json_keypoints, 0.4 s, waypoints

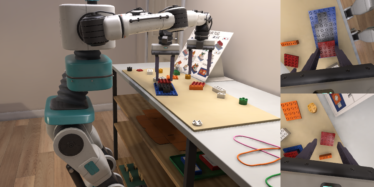R 585 -21 935, 1 0 -100, 79 -61 1, 77. L 400 -14 913, 1 0 -100, -96 28 -1, 57. Base. Camera -67 -1140 1204, 28 91 -29, 96 -29 1
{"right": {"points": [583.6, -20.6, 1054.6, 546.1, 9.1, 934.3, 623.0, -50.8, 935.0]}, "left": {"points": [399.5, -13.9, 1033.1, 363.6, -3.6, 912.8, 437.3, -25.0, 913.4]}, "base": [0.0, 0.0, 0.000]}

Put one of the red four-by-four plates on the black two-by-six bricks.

{"right": {"points": [586.1, -21.1, 1038.5, 548.2, 8.7, 918.3, 625.1, -51.2, 918.7]}, "left": {"points": [400.7, -13.0, 1027.1, 368.9, -4.2, 907.2, 431.8, -22.2, 907.0]}, "base": [0.0, -0.1, 0.000]}
